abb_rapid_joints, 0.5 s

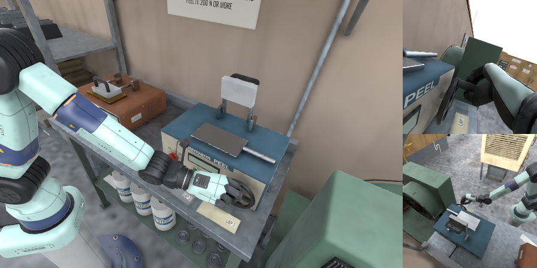R joints 8 23 -6 113 21 -36 7, 637 -169 990, 70 -12 -71, 54 -56 63, 9, tips 14 33 123, 24 60 126, 6 53 124, -10 43 55, -22 42 51. Camera 458 -459 1480, 18 75 -64, 98 -19 5
MoveAbsJ [7.7,22.9,-6.1,112.5,21.2,-35.6,6.9], vmax, fine, tool0;
g_MoveTo 8.7;
Set_thumb [14.2,32.9,123.4];
Set_index [24.2,60.3,125.6];
Set_middle [6.2,52.8,123.6];
Set_ring [-10.4,43.0,54.9];
Set_little [-22.3,41.7,50.7];

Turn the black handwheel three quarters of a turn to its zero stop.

MoveAbsJ [7.5,22.3,-6.0,112.8,21.4,-35.3,6.6], vmax, fine, tool0;
g_MoveTo 34.6;
Set_thumb [14.5,22.9,124.4];
Set_index [23.9,71.1,124.8];
Set_middle [6.3,72.3,124.6];
Set_ring [-9.7,39.5,62.1];
Set_little [-21.6,40.1,56.8];
